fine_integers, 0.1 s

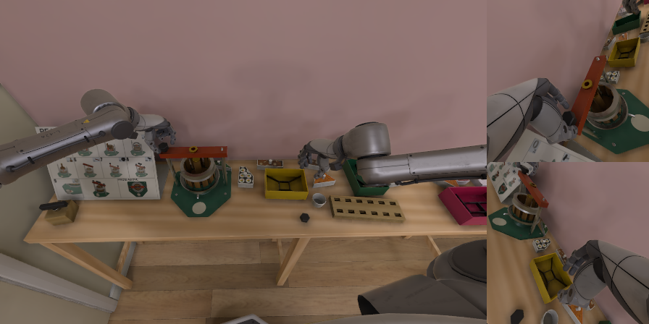R 507 -350 1057, -1 0 -100, 96 28 0, 39, tips 14 23 134, 25 78 136, 7 78 135, -11 79 131. L 714 103 1084, 0 1 -100, -61 80 1, 22, tips 15 -27 134, 17 -84 135, 7 -47 80, -11 -43 71. Base. Head -15 48. Camera 131 -22 1598, 64 -17 -75, -26 -97 0
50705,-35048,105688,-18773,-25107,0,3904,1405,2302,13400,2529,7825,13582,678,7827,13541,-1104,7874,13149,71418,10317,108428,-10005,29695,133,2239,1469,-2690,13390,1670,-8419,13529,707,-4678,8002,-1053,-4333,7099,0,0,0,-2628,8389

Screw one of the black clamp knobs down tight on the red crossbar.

50709,-35008,105699,-18773,-25107,9,3923,1397,2252,13399,2528,7842,13584,675,7901,13530,-1102,7891,13153,71557,10437,108564,-6710,30604,130,0,1869,-6590,11790,2070,-4519,12329,707,-4675,7646,-1051,-4305,6846,-3,-2,1,-2602,8382
